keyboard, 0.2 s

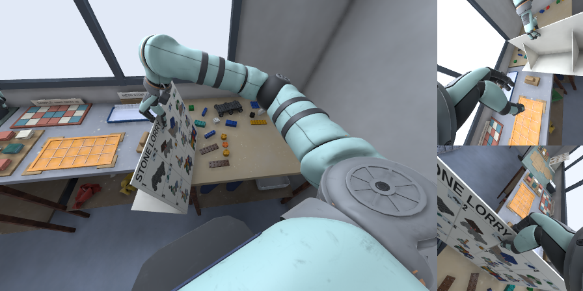R -167 338 332, 26 97 -1, -97 26 4, 0, tips 13 32 104, 18 41 105, 2 42 104. L -482 217 238, 0 100 0, -54 0 -84, 41, tips 13 -12 105, 20 -66 106, 6 -66 106. Base. Head -28 49. Camera 603, 3 80 60, 100 -4 0

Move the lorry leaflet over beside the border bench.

R> a16 f6 l4
